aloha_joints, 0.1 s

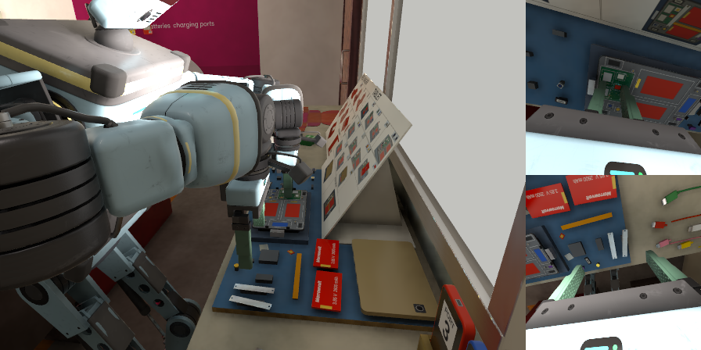R joints 124 48 -98 126 -84 86 -102, 388 -186 132, 0 0 -100, -1 -100 0, 110. L joints 100 42 -86 118 -101 91 -104, 419 160 54, 1 0 -100, 0 -100 0, 26. Torso joints 436. Base. Camera 491 -656 460, -16 90 -40, 99 15 -4
[1.748, 0.728, -1.494, 2.068, -1.768, 1.585, -1.813, 0.24, 2.158, 0.838, -1.713, 2.206, -1.471, 1.494, -1.778, 1.00, 0.436, 0.000, 0.000, 0.000]

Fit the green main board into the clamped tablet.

[1.753, 0.730, -1.490, 2.073, -1.757, 1.592, -1.810, 0.24, 2.163, 0.838, -1.709, 2.208, -1.467, 1.497, -1.777, 1.00, 0.435, 0.000, 0.000, 0.000]
